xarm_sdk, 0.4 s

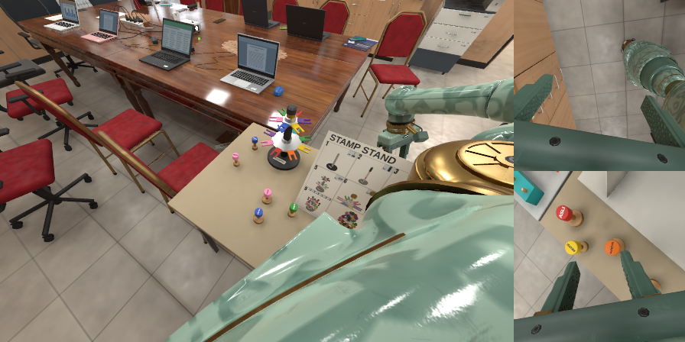R 153 -677 935, -42 -5 -91, 27 95 -17, 51. L 170 502 1313, 0 0 -100, 0 -100 0, 110. Base. Head -37 53. Camera 107 -45 1422, 49 -36 -79, -60 -80 0
right.set_servo_cartesian([153.1, -677.0, 935.3, -169.1, -22.6, 159.6])
right.set_gripper_position(394)
left.set_servo_cartesian([169.5, 501.9, 1313.4, 180.0, 0.0, 0.0])
left.set_gripper_position(850)
base.move(0.0, 0.0, 0.0)
head.move(-36.6, 52.6)

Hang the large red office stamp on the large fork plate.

right.set_servo_cartesian([68.0, -717.9, 894.9, -177.7, -31.1, 183.2])
left.set_servo_cartesian([169.7, 502.0, 1313.2, 180.0, 0.0, 0.0])
